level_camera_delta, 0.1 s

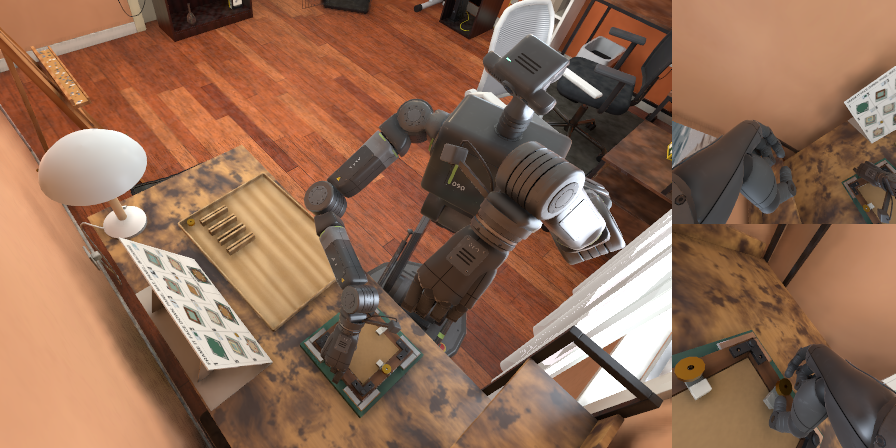R 106 1091 332, 0 100 1, -40 1 -92, 18, tips 17 24 107, 18 69 108, 7 45 66, -10 42 58, -22 41 53. L 175 524 259, 0 100 0, 75 0 66, 6, tips 17 -32 106, 18 -62 108, 6 -43 74, -10 -41 66, -22 -39 59. Base. Camera 1145, 7 81 59, 100 -8 0

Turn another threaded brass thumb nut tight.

R499498498499452499501t500499500i499501500m500500506r500499506l501498505 L500500500500500500499t500500501i500500500m500500500r500500500l500500500 B500500500
